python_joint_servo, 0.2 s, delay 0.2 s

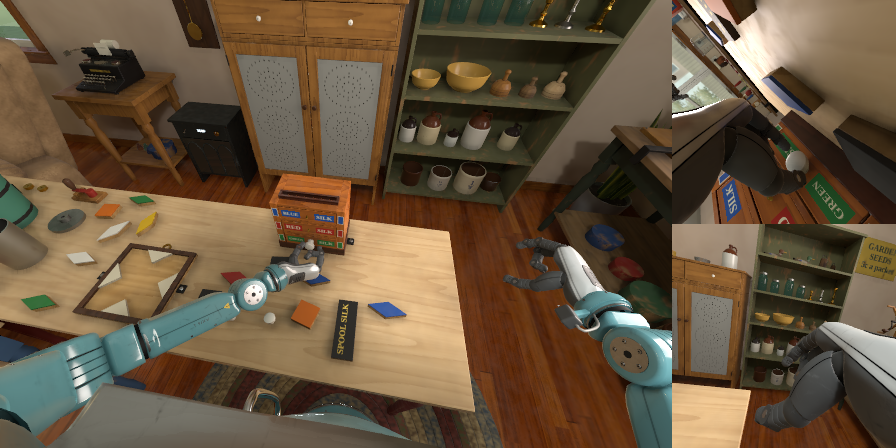R joints -14 25 14 125 35 -40 30, 452 -309 201, 51 43 -74, 85 -35 38, 41, tips 15 8 124, 15 85 125, 6 43 74. L joints 19 34 -53 85 -99 -6 42, 518 144 56, 98 3 -19, 1 98 20, 19, tips 15 -23 125, 15 -70 126, 7 -43 74. Torso joints 378. Base. Camera 121 12 650, 64 10 -76, 15 -99 0
right.servo_j([-0.238, 0.432, 0.237, 2.179, 0.613, -0.703, 0.521])
right.gripper.move(0.041)
right.move_thumb(0.015, 0.008, 0.124)
right.move_index(0.015, 0.085, 0.125)
right.move_middle(0.006, 0.043, 0.074)
left.servo_j([0.326, 0.595, -0.919, 1.492, -1.729, -0.107, 0.729])
left.gripper.move(0.019)
left.move_thumb(0.015, -0.023, 0.125)
left.move_index(0.015, -0.070, 0.126)
left.move_middle(0.007, -0.043, 0.074)
torso.move(0.378)
base.move(0.000, 0.000, 0.000)

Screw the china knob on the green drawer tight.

right.servo_j([-0.237, 0.432, 0.237, 2.179, 0.613, -0.704, 0.521])
right.move_index(0.015, 0.086, 0.125)
right.move_middle(0.006, 0.044, 0.075)
left.servo_j([0.456, 0.665, -1.136, 1.462, -1.744, -0.243, 0.907])
left.gripper.move(0.017)
left.move_thumb(0.015, -0.024, 0.124)
left.move_index(0.015, -0.069, 0.126)
left.move_middle(0.007, -0.044, 0.074)
